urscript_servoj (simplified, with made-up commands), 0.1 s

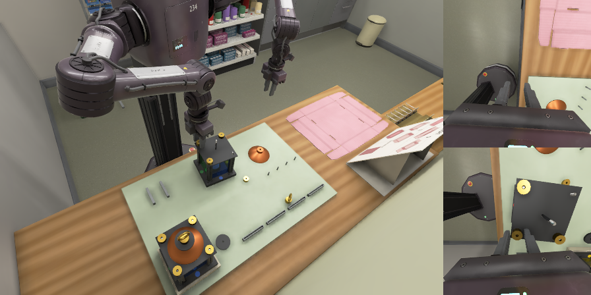R joints 102 43 -116 132 -71 -5 98, 327 -148 161, 1 0 -100, 98 -21 0, 30. L joints 115 71 -131 126 -72 -3 -148, 356 297 161, 0 0 -100, 94 -34 0, 29. Torso joints 819. Base. Camera 712 -543 818, -36 51 -78, 77 64 6
right: servoj([1.7785, 0.7578, -2.0187, 2.3038, -1.2401, -0.0949, 1.7041])
right: rq_move(186)
left: servoj([2.0114, 1.2352, -2.2822, 2.2072, -1.2510, -0.0608, -2.5767])
left: rq_move(187)
set_torso([0.819])
set_base([0.000, 0.000, 0.0000])

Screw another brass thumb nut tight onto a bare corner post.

right: servoj([1.8252, 0.7463, -2.0610, 2.3092, -1.2081, -0.0744, 1.2054])
left: servoj([2.0153, 1.2368, -2.2804, 2.2092, -1.2551, -0.0578, -2.5758])
set_torso([0.818])
set_base([0.000, 0.000, 0.0005])
